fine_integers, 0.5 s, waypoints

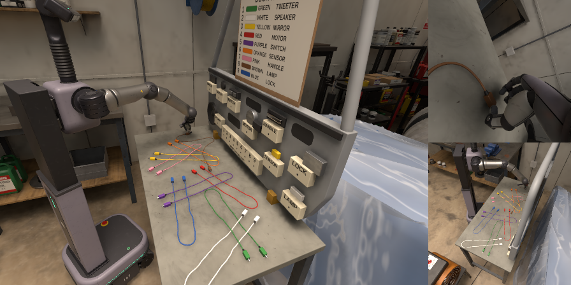R 638 -121 22, 21 -6 -98, 28 96 0, 15, tips 14 20 91, 14 59 92, 5 36 62, -8 34 55. Base. Camera -293 -1093 673, 69 55 -48, 64 -77 3
63801,-12104,2184,4112,28912,-440,1531,1388,1985,9086,1393,5923,9165,543,3631,6187,-834,3371,5517,0,0,0

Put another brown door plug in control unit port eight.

60443,-17464,7184,7466,27573,-1089,1581,1395,1993,9086,1443,5990,9182,544,3632,6198,-883,3381,5483,-13,5,1
